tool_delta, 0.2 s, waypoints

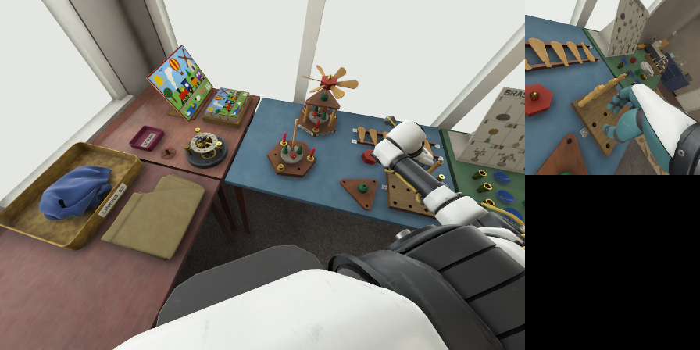R 521 605 427, 7 100 -5, 98 -6 16, 28, tips 15 25 124, 24 68 125, 6 68 125, -10 40 66, -21 39 60. Base. Camera 732, 0 83 55, 100 0 0

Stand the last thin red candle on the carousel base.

R475547508500500512500t500500500i500501500m500500500r500500500l500500500 B500500500
